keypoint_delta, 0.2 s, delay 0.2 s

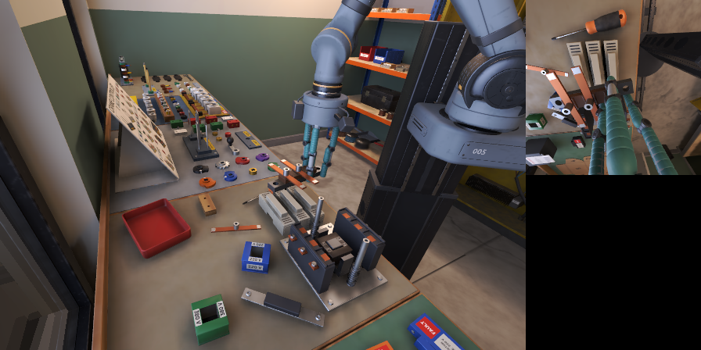R 146 352 573, -1 100 -4, 44 4 90, 41. Base. Camera 1345, 2 54 84, 100 -4 0

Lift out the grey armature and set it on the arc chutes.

R500560513499500522489499478 B500500500
